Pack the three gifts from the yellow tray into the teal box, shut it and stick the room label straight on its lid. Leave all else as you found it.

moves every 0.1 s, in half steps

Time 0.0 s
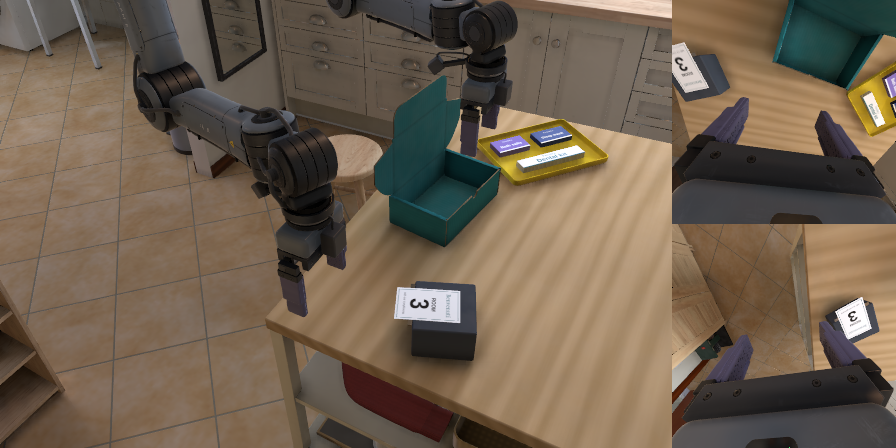C541 R485664406500600500553500585094e429620476 L560664496500600500553500585094e505615568

L500500500500500500474
R497500496 L503502508500502498500
R492500487 L510504519501508494500
R480500469 L519510541503516490500
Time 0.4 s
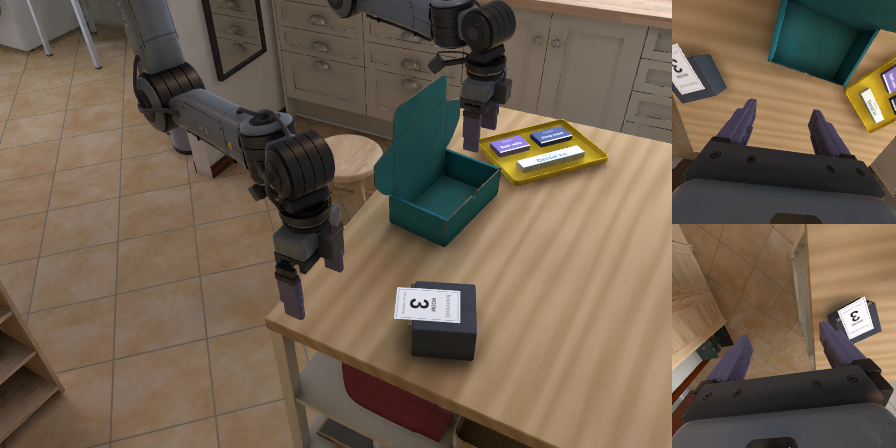C541 R484664404500600500553500585094e429620476 L561664499503600500556498582069e505615571

R468500449 L528512562504524486500
R463500441 L534516579506528485500
R462500438 L535518585506532485500
R468500449 L537518588506534487500
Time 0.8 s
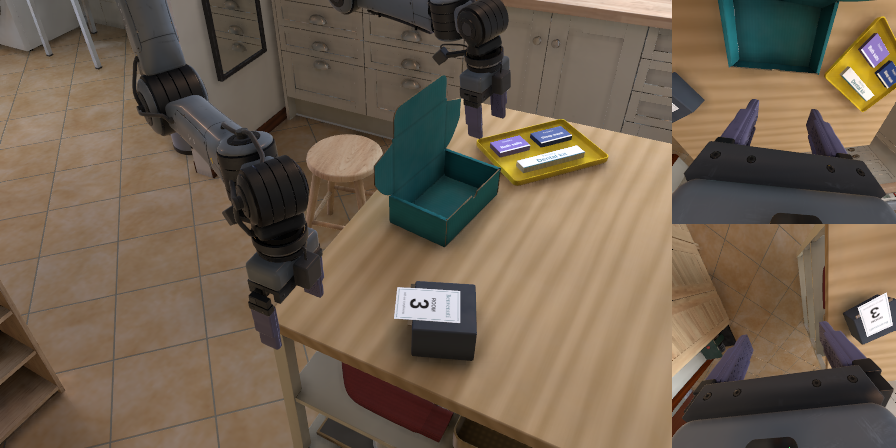C541 R477664393500600500553500585094e431618470 L568667514513599503570489570068e505618585

R478498465 L534518591508534489500
R488500482 L534518595509534491500
L534518595509536495500
L530520595506536497500
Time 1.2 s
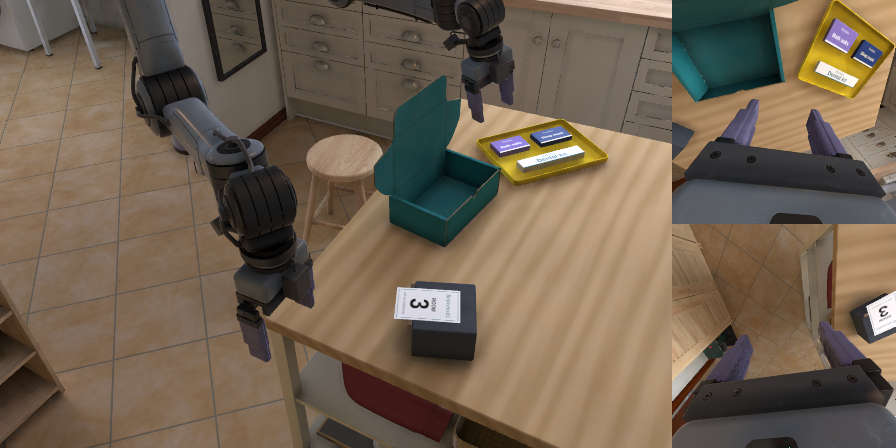C541 R473664388500600500553500585094e431618468 L575671535521598504586480548068e502620598

L528520596506536497500
R500500500 L523520598508536499500
L523520600508536501500
L517520599506536501500
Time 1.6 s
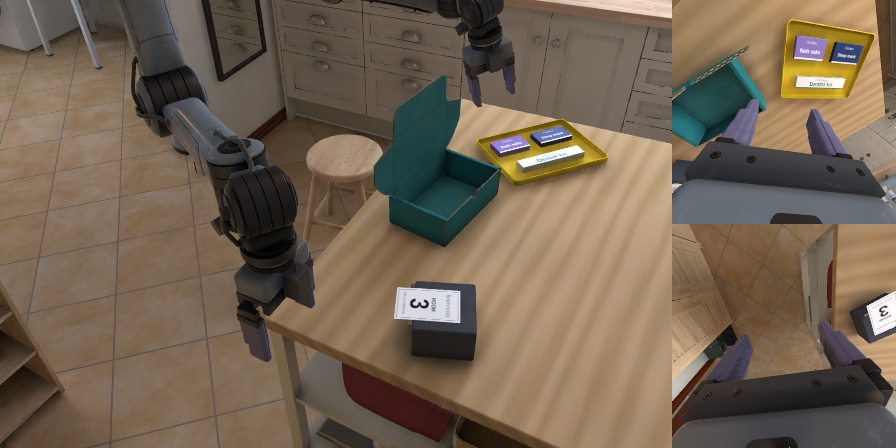C541 R473664388500600500553500585094e431618468 L581676559522597502596478518068e496620607

L513522599506536501500
L507524598508534503500
L501524599508534503500
L489526597506536503500
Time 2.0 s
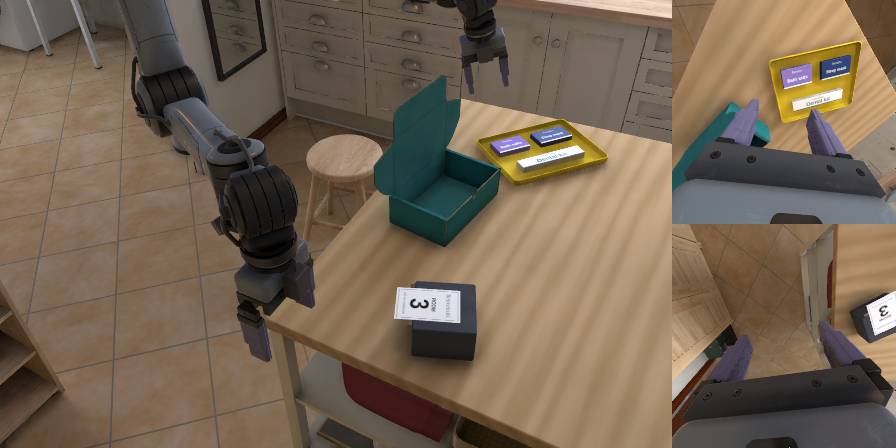C541 R474664388500600500553500585094e431618468 L582681581521598501597479490068e492619612

L476530594506536503500
L461532586507536505500
L446534576507536507500
L432536560505536507500
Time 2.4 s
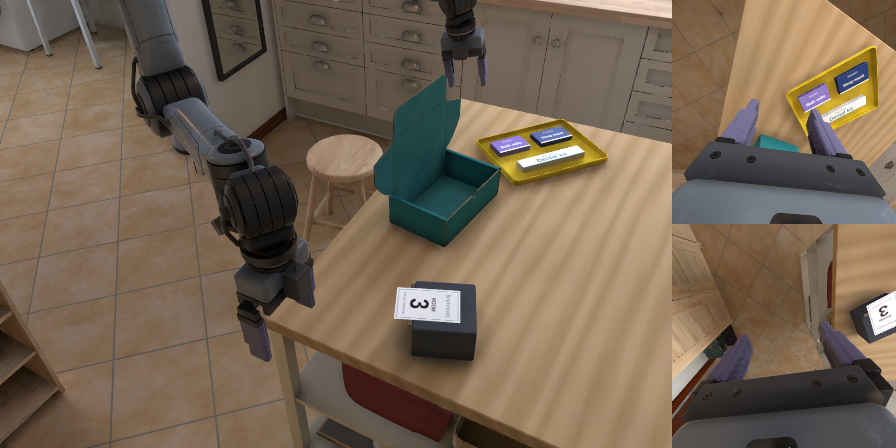C541 R474664388500600500553500585094e431618468 L572689599517598500591484463068e486616624

L419538546503534508500
L413540531503534510500
L413540517500534512500
L412540507498534514500e470482528
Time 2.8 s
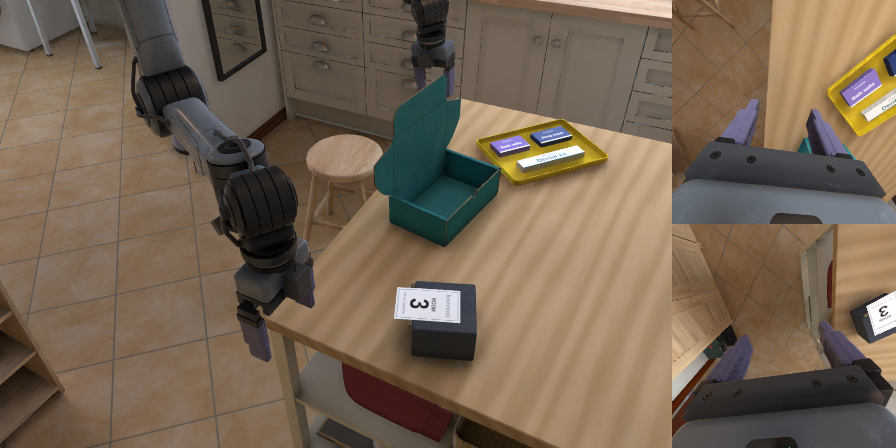C541 R473664388500600500553500585094e431618468 L554697604509600498579491440068e478611636

L413540501498534516500e475486521
L416540497498532516500e486488516
L422540494496530518500e494492511
L442536494494524515500e504498503
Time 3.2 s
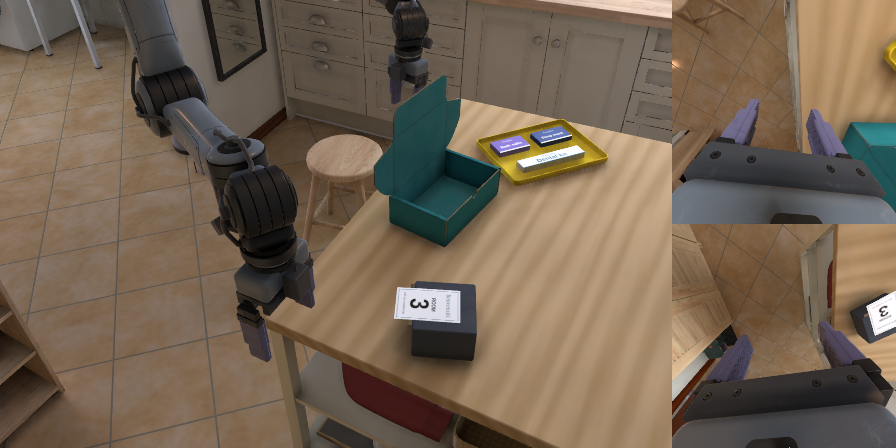C541 R473664388500600500553500585094e431618468 L537705604498600495565498424068e474608640

L464528495496516512500
L482516498499510506500
hold
hold
hold
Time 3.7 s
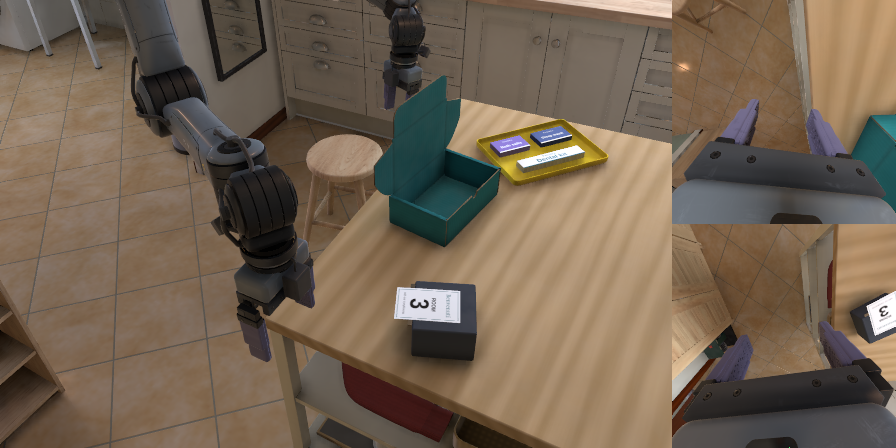C541 R473664388500600500553500585094e431618468 L532709603492600494559500419068e475608640

L500500498
hold
B503503497
B509511488
B518521476
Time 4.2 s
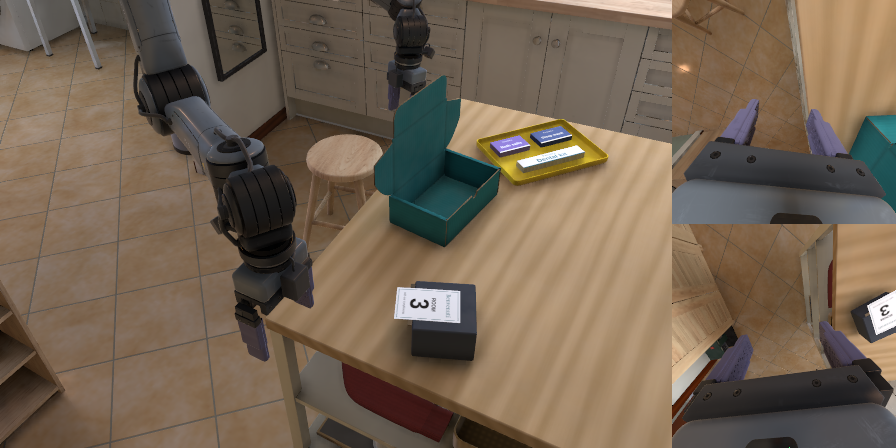C541 R473664388500600500555500584094e432618468 L537709602492599494557500418068e479608640

B527531466
B534539458
B538544452
B540545449
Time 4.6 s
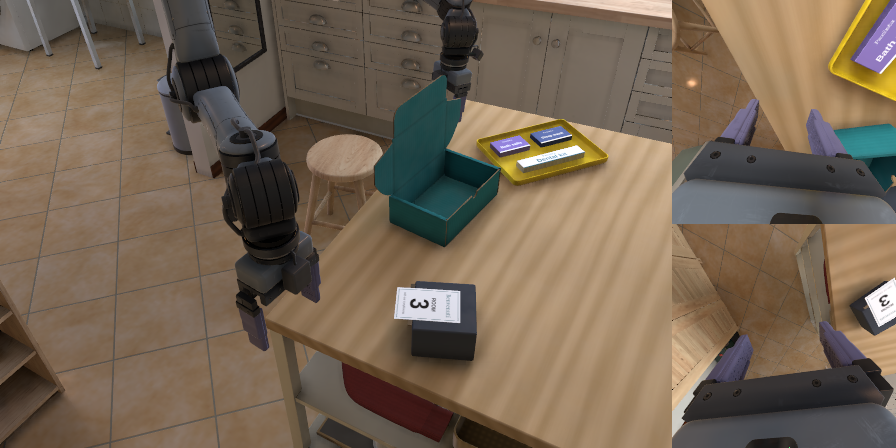C541 R474664392500600500565500576094e443618476 L566709596491600496545500411068e510608641

B540545449
B537542453
B532536459
L496500499500500502500 B526529467
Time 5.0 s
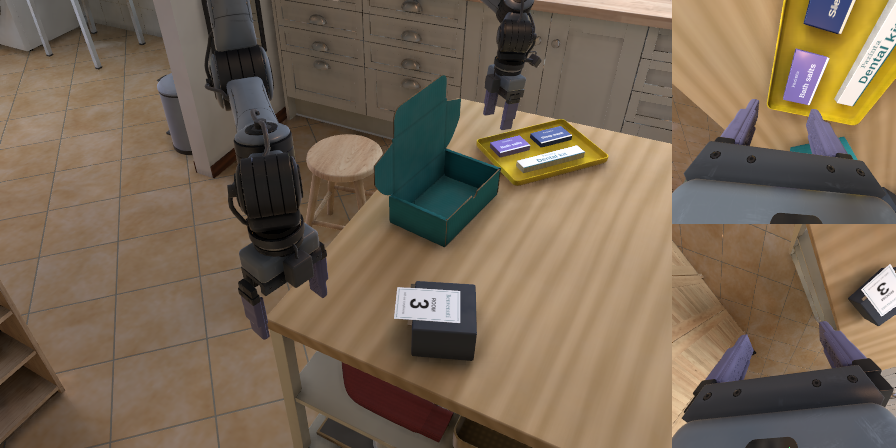C541 R475664396500600500575500566094e456618484 L594709585491599497532500405068e547608637

B518520477
B508510489
L496502501
hold
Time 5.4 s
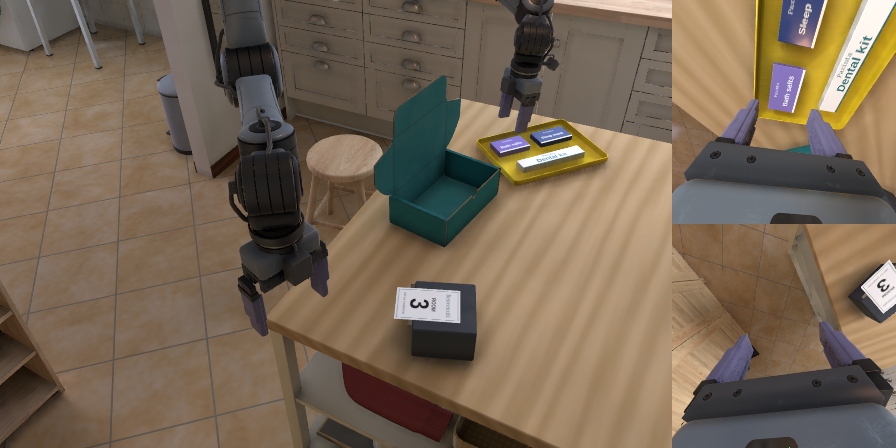C541 R475664396500600500577500564094e461618485 L600709582490599497530500404068e558608634

hold
hold
hold
L502510500
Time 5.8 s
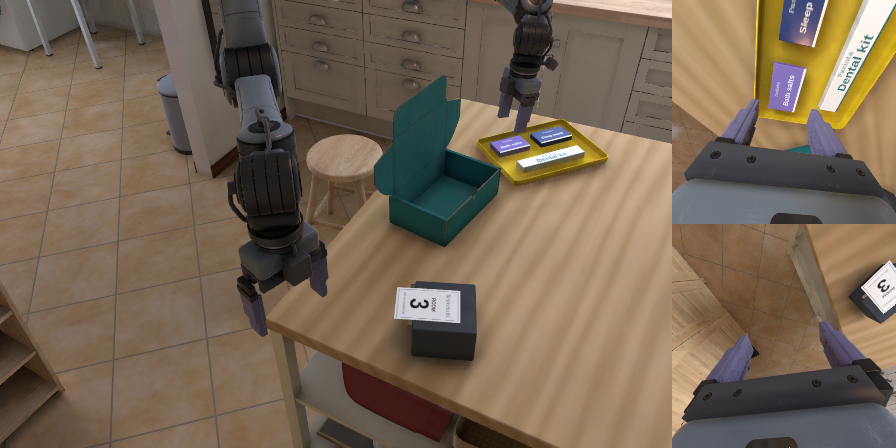C541 R475664396500600500577500564094e460618485 L600709581490599497530500405068e557608634

L504524503
L504540503
L504552503
L502556500
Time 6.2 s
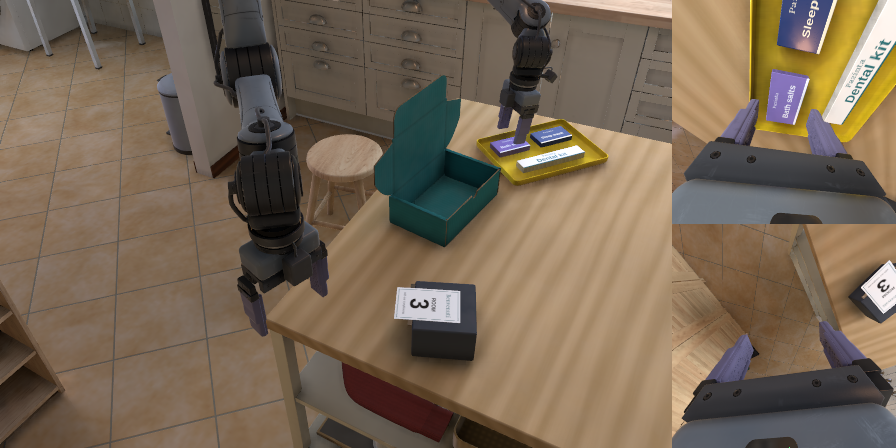C541 R475664396500600500577500564094e460618485 L601719582490599497530500405068e560610632

L502550500
L502538502
L500524502
L500512500
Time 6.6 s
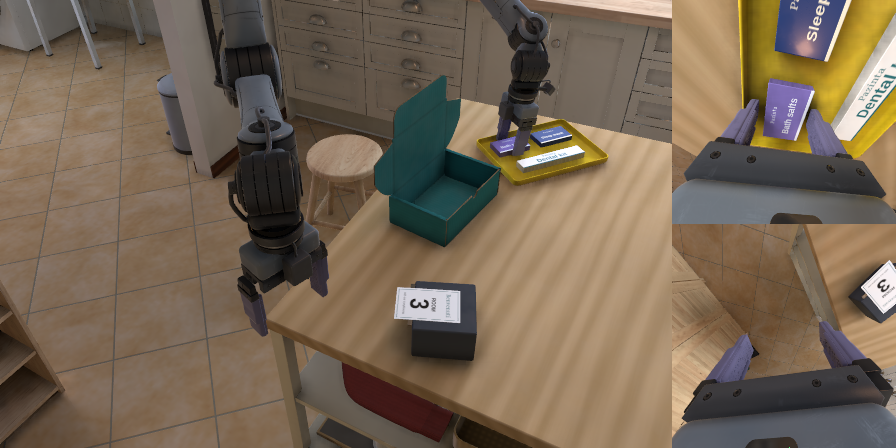C541 R475664396500600500577500564094e460618485 L601726582490599497530500405068e563611628

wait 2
L500498500500500500482
hold
L500500500
hold
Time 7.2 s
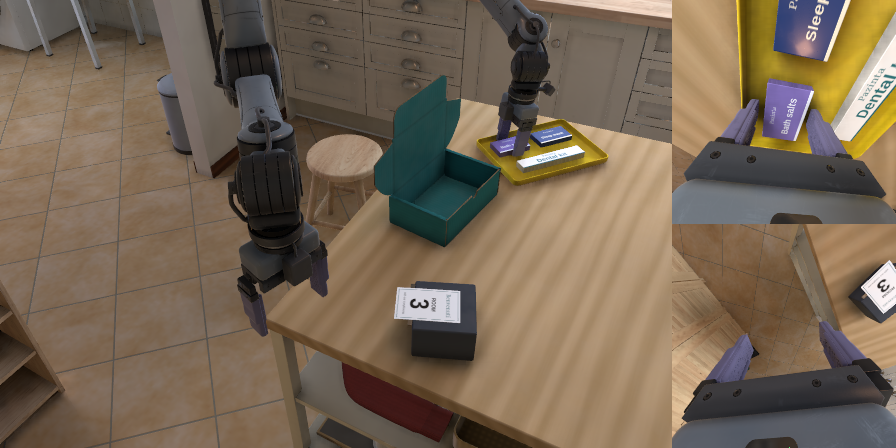C541 R475664396500600500577500564094e461618485 L601726582490599497530500404064e563611628

hold
hold
L500500500500500500497
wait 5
L498500500
hold
hold
hold
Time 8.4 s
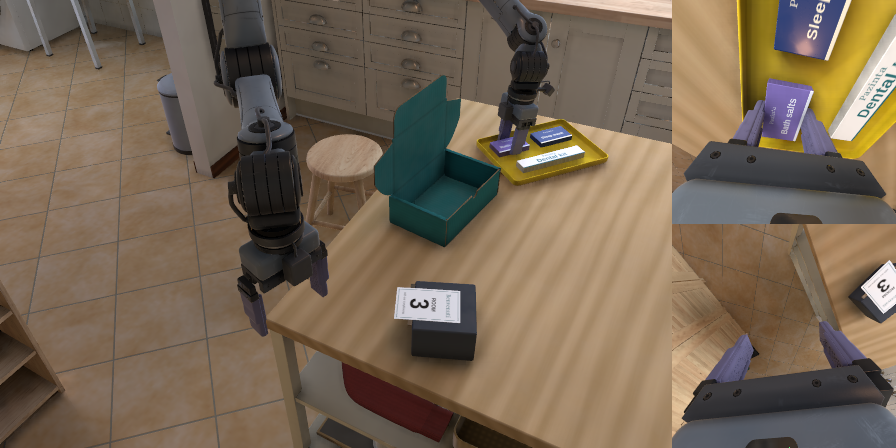C541 R475664396500600500577500564094e461618485 L601726582490599497530500404051e563611628

L500486500
L500468500e484494514
L499442496500504500500e479490521
L489426489500508500500e480488526
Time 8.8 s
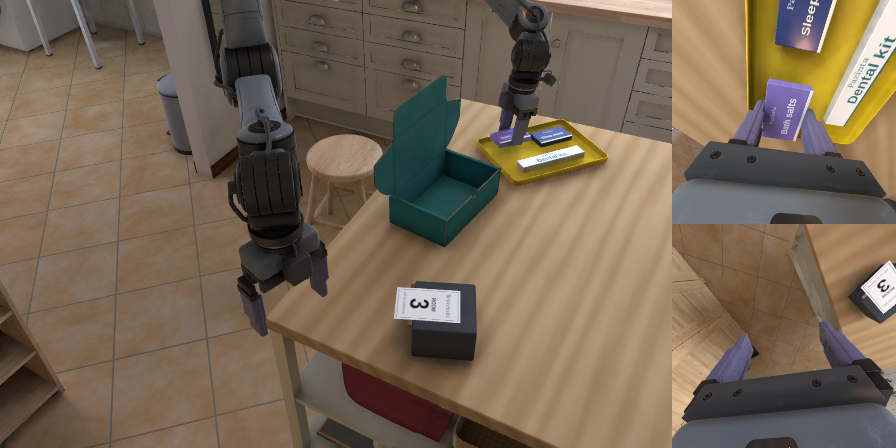C541 R475664396500600500577500564094e461618485 L600719582490599497529500404051e560610631

L475438473498520500500e485490518
L460458454498530500500e493498505
L451468443500536500500e499504496
L451472441500536500500e501506490
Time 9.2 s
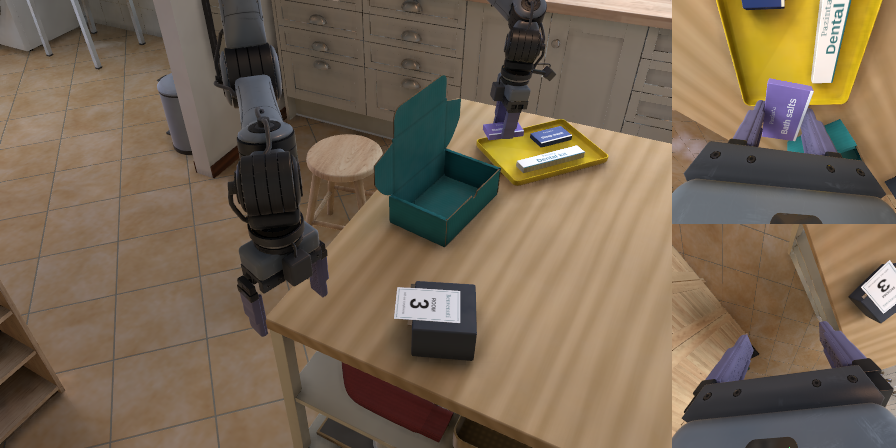C541 R475664396500600500577500564094e460618485 L591708571490600499505499400051e558609633

L449476441500536500500e502508484
L447478441500534500500e503510480
L448478439500534500500e503514476
L447478441500536500500e502516470
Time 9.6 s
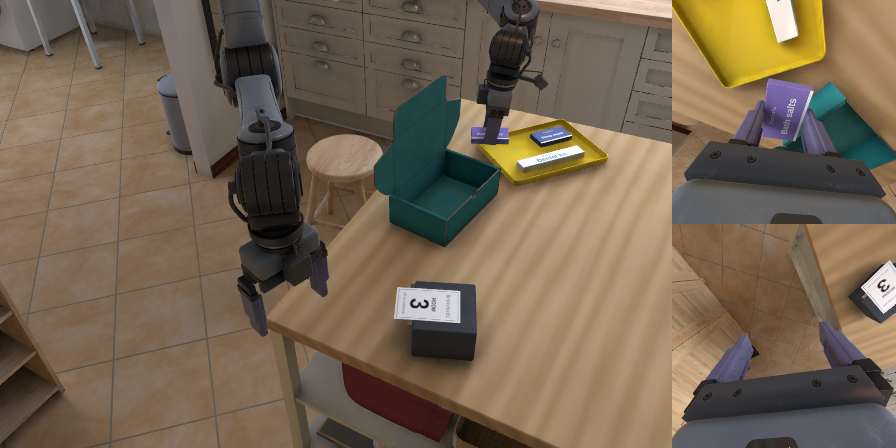C541 R475664396500600500577500564094e460617485 L581703560491600501482499402051e559611629

L448480439500536500500e501518464
L446480438500536502500e497520459
L445484440500534502500e496520455
L443488440500534500500e498520453
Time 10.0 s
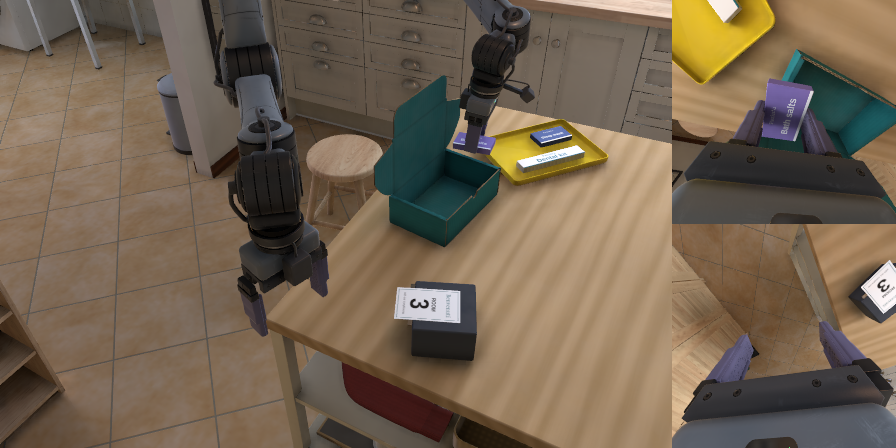C541 R475664396500600500577500564094e460618485 L568699545491600504453499412051e559615620

L443498446502534500500e506516454
L444508452502532500500e512512457
L460514467500522500500
L476516483500514502500
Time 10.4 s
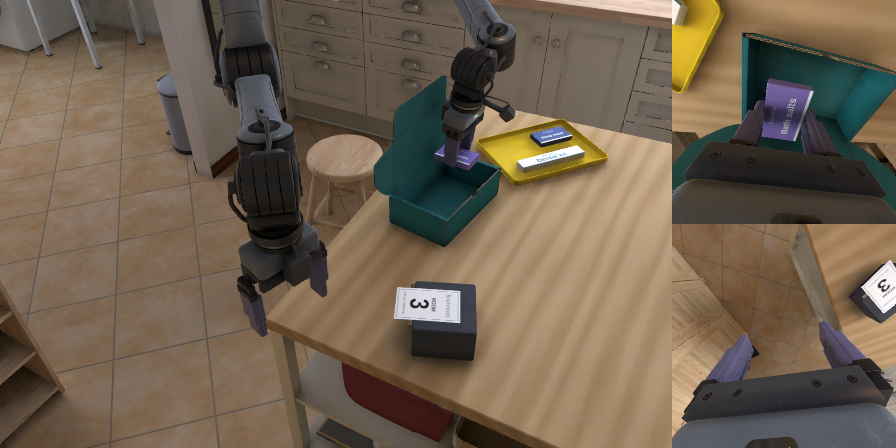C541 R475664396500600500577500564094e460617485 L558701536492600506436500423051e561618611

L491510495
L498502498500502500500
L500500500
hold
hold
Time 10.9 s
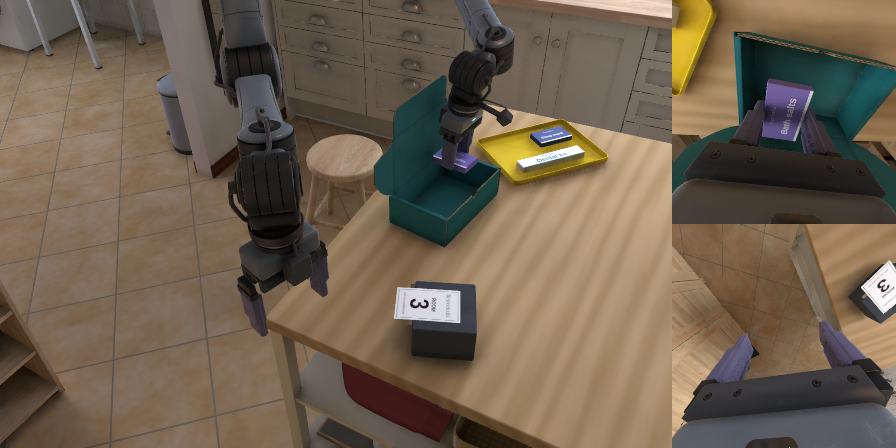C541 R475664396500600500577500564094e460617485 L557701535492599507435500424051e563618610

L500516500
L502536500
L502560500
L500578500
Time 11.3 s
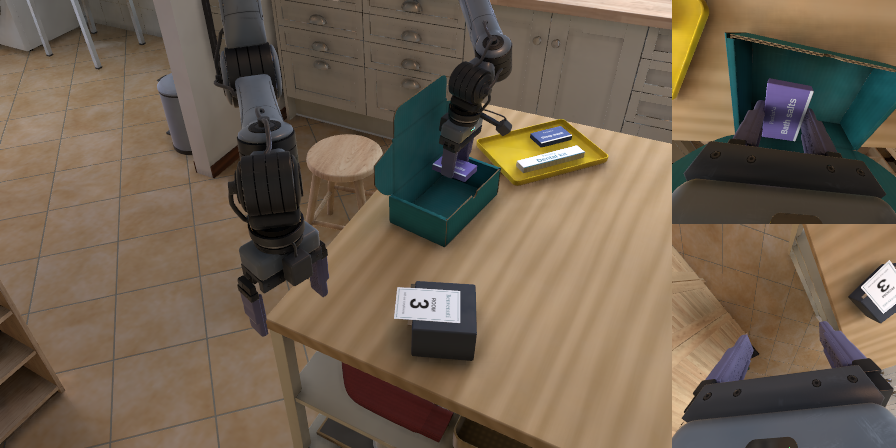C541 R475664396500600500577500564094e461617485 L557709535492599507435500424051e569618608

L500580500
L502572500
L502552500
L500534500500500500515
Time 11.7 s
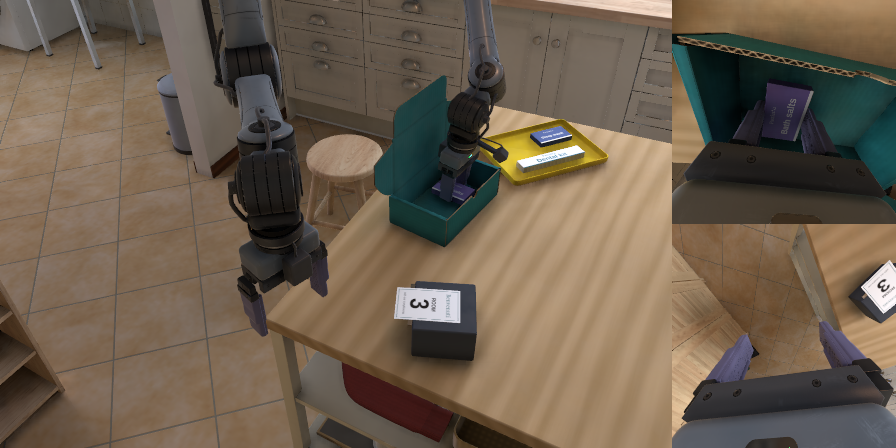C541 R475664396500600500577500564094e460617485 L557725535492599507435500424051e573618601

L500516500
hold
L500500500
hold
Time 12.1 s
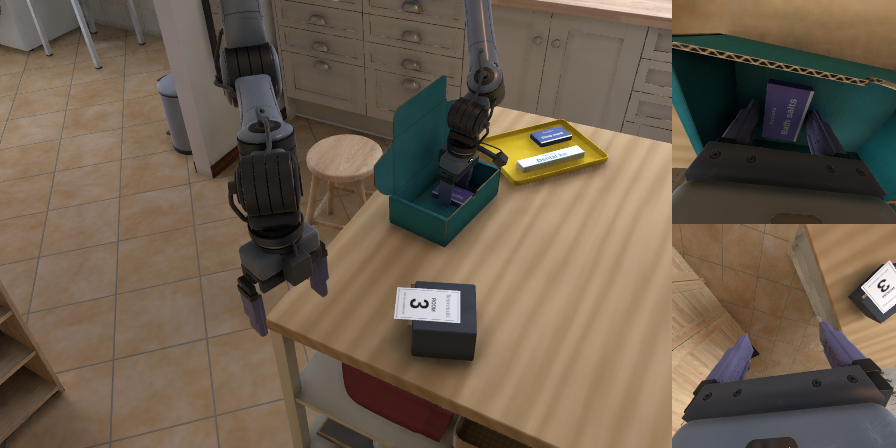C541 R475664396500600500577500564094e460617485 L557727536492599507435500424066e573618600

hold
hold
hold
L500484500e494500513
L500462500
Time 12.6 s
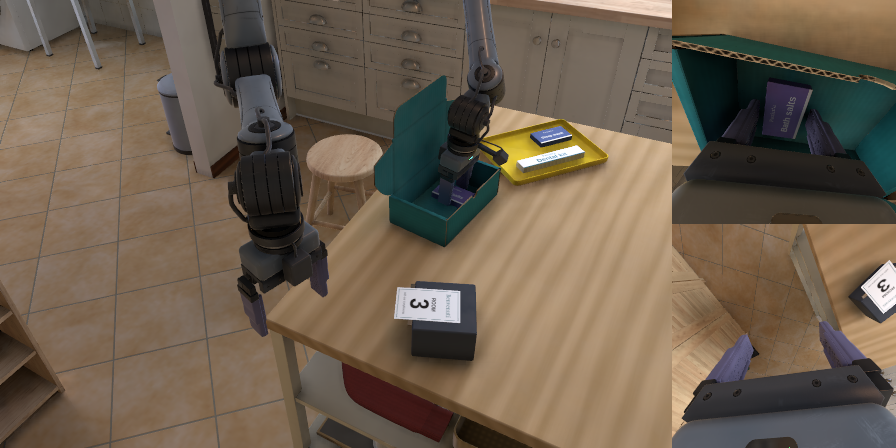C541 R475664396500600500577500564094e461618485 L557724535492599507435500424066e572618601

L498434500
L502412500500500500503
L513412510500494502500
L529424524498488502500e460496545
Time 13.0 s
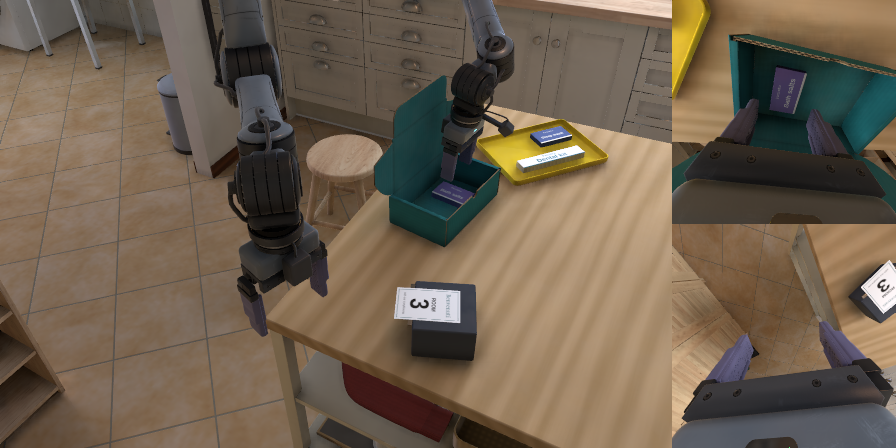C541 R475664396500600500577500564094e461618485 L559706537491599506437499422069e569617609

L555454544498478502500e471490553
L575486558498470502500e493484554
L588500566497466504500e505480551
L586504566497464504500e508480543
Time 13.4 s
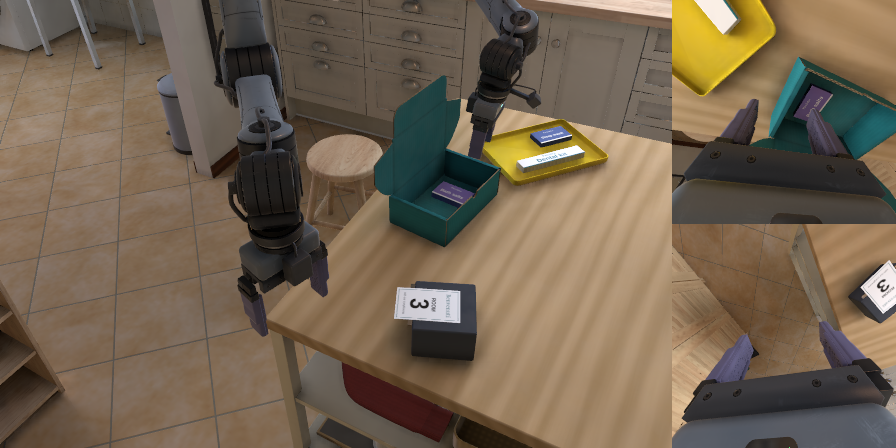C541 R475664396500600500577500564094e461618485 L576703549489599501456496410069e566614621

L584508564500464502500e511482538
L584510564502466500500e512484530
L586508566502466500500e513484526
L586506566500464502500e515484522
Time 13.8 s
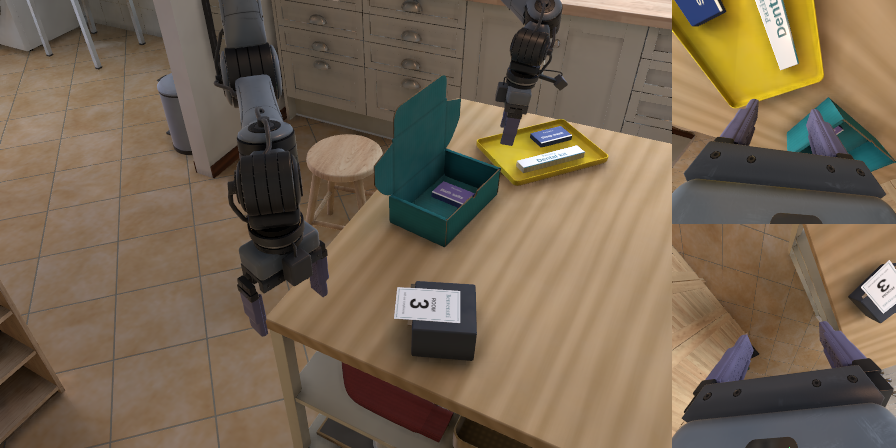C541 R475664396500600500577500564094e461618485 L592704562488599499478496402069e569610628

L586506566500466502500e518486518
L584504564502466500500e519488513
L584504566504466499500e521488509
L586506566504466499500e526490505
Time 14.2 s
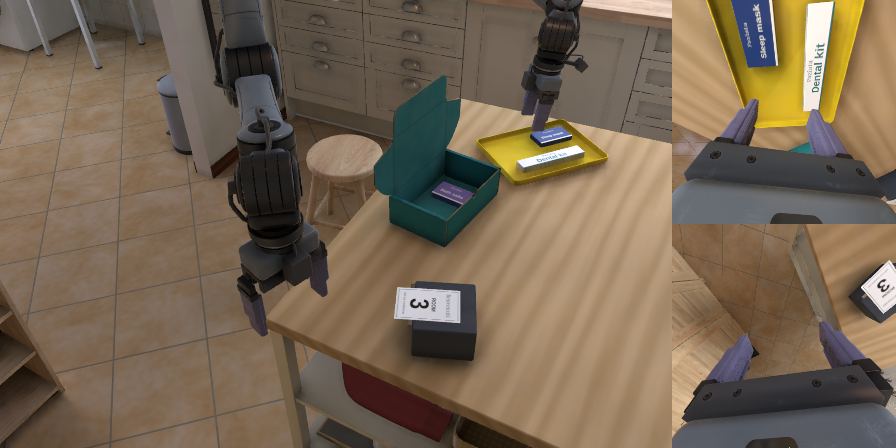C541 R475664396500600500577500564094e461618485 L613706578488599496508497400069e573607631

L584510564504466499500e528492500
L577512559504468499500e529492496
L559514544502476498500e523494493
L537514529502486498500
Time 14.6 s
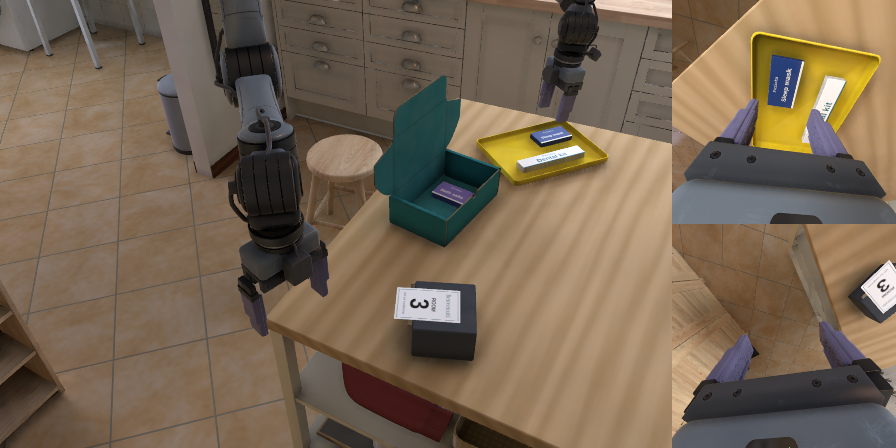C541 R475664396500600500577500564094e461617485 L628708589489599496529499404069e579606630

L517508512502494498500
L504502503502498498500
hold
hold
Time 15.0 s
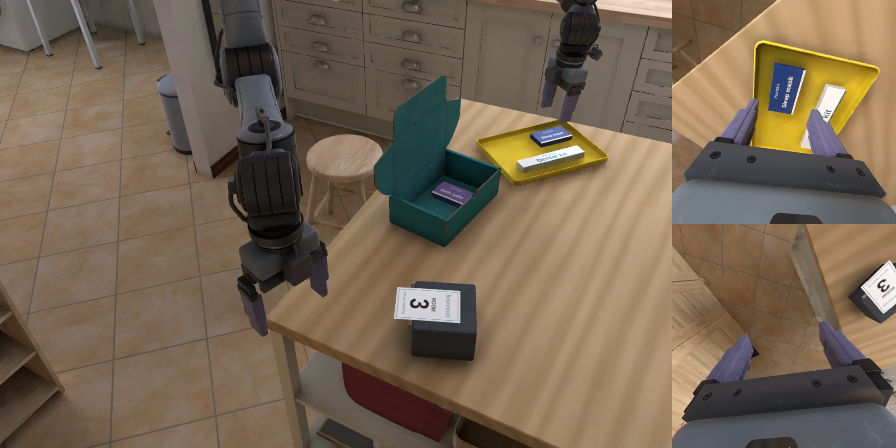C541 R475664396500600500577500564094e461617485 L629709590490599497530500405069e580606630

hold
L500512500
L500526500
L498542500
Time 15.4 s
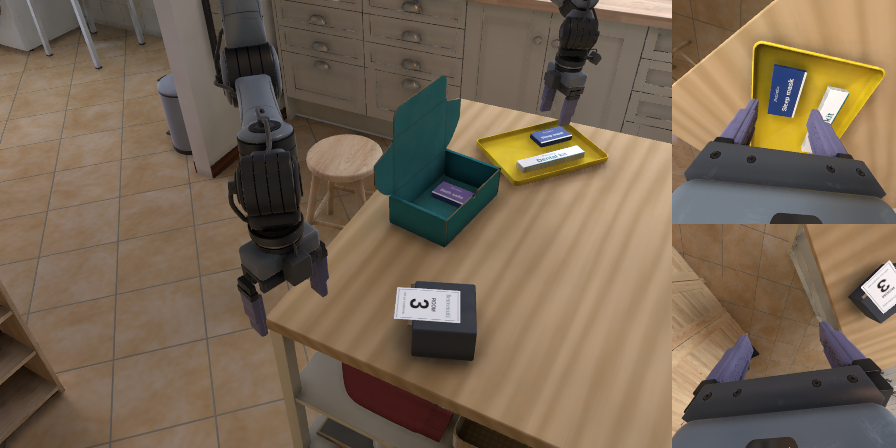C541 R475664396500600500577500564094e461617485 L629713590490599497530500405069e580606628

L498552500500502500500
L500554500
L502550500
L500538500
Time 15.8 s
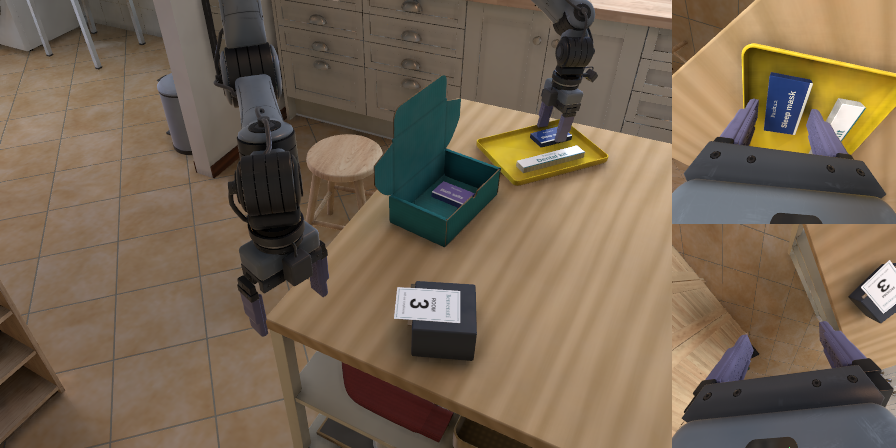C541 R475664396500600500577500564094e460617485 L629724590490599497530500404069e583608622

L500524500
L500512500
hold
hold
L502500500500500500481
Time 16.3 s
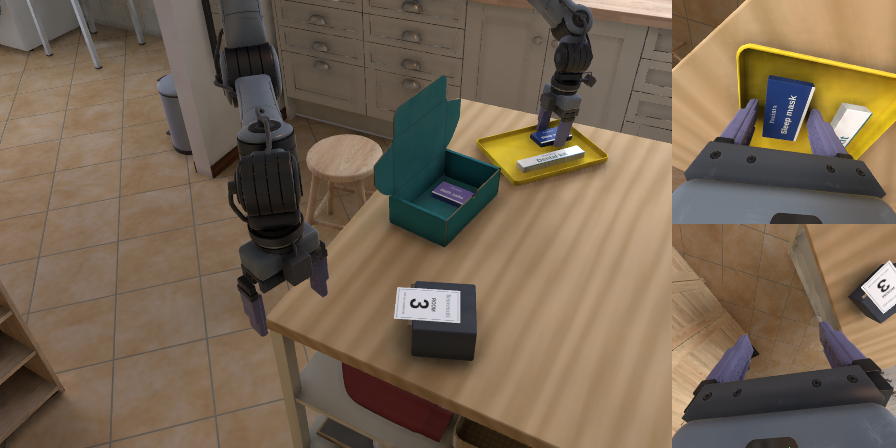C541 R475664396500600500577500564094e460617485 L629727590490599497530500404069e584609620

hold
hold
hold
hold
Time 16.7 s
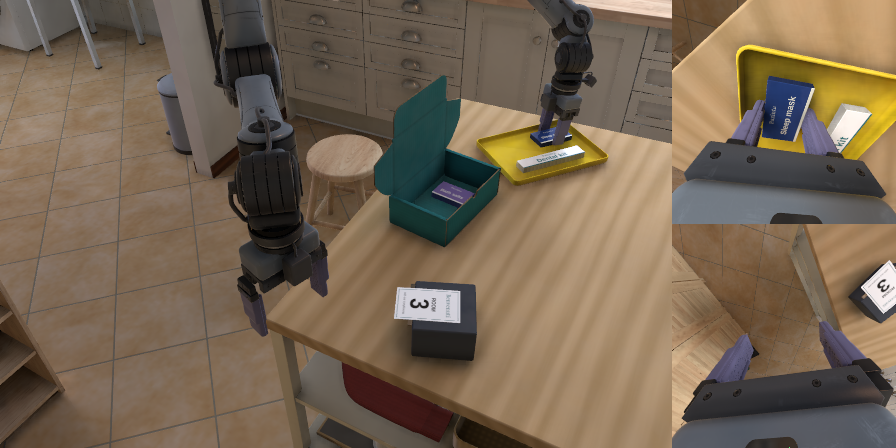C541 R475664396500600500577500564094e461617485 L629727590490599497530500404052e584609620

L500500500500500500497
hold
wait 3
L500482500
L498464500e482496526
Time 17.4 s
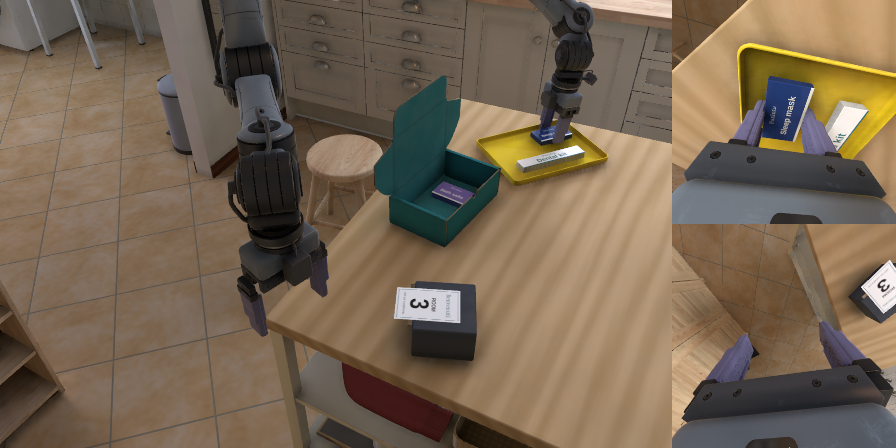C541 R475664396500600500577500564094e461617485 L629724590490599497530500404051e584609621

L491440495498502502500
L476428481496508503500
L453442460494518503500
L427466440491524505500
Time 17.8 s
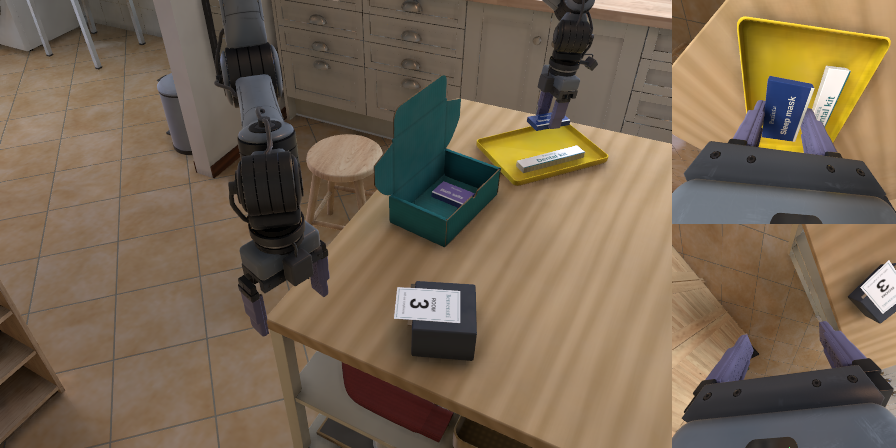C541 R475664396500600500577500564094e461618485 L622711584488599494521497402051e578607629

L414480430491526507500e466512500
L416482431493528505500
L416484431494528503500
L416482432496528501500
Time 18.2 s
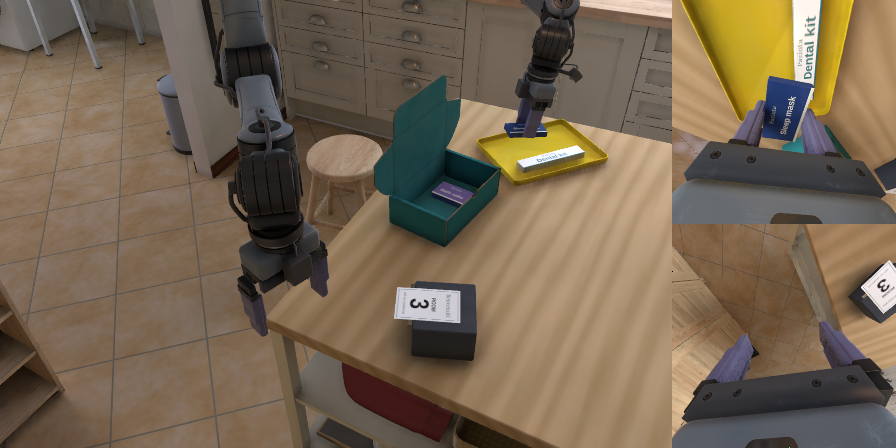C541 R475664396500600500577500564094e460618485 L603707569484598492500492400051e572609629

L418480433496528499500e473512488
L420478431496528499500e472516482
L418478433498526500500
L420476433498526498500
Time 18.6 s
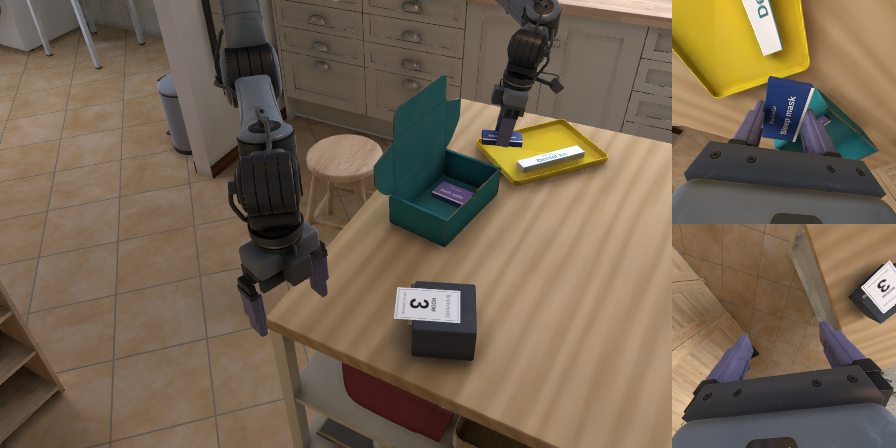C541 R475664396500600500577500564094e460618485 L585702554483598494480491403051e566612625

L420478433498528498500
L418484435498528498500e481518463
L420490433500528498500e479520457
L418494433501526496500e484518452
